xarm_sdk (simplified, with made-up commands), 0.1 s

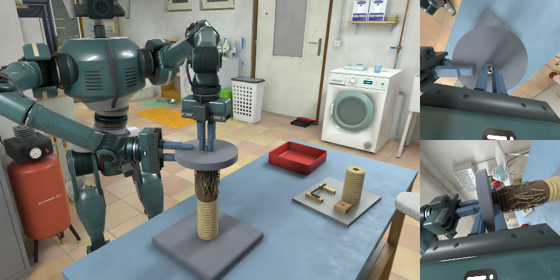R 576 63 274, 62 79 -1, -1 -1 -100, 18. L 605 100 295, 0 -1 -100, 78 62 -1, 11. Base. Camera 1227 -256 587, -80 47 -36, 51 86 -1
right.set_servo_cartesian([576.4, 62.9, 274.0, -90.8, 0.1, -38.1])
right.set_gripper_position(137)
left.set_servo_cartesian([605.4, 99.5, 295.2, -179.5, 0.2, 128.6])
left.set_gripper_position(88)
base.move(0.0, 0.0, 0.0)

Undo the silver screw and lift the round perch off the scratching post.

right.set_servo_cartesian([576.4, 63.1, 274.3, -90.5, 0.1, -38.1])
right.set_gripper_position(2)
left.set_servo_cartesian([606.2, 100.3, 296.1, -179.8, -0.1, 135.2])
left.set_gripper_position(0)
base.move(-0.3, 0.2, 0.0)
